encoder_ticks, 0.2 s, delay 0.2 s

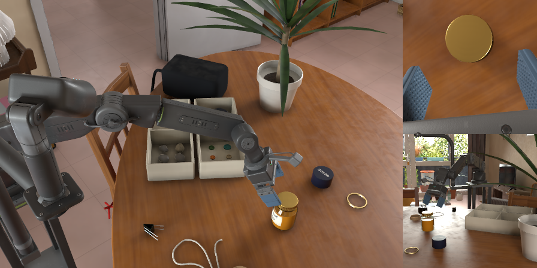R joints 33 72 37 -13 42 26, 561 -450 141, 32 -39 -87, -78 -63 0, 94. Camera -45 -888 958, 47 59 -66, 78 -62 0
2420,2870,2475,1896,2529,2343,94

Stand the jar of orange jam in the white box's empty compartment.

2421,2873,2625,1667,2297,2572,94
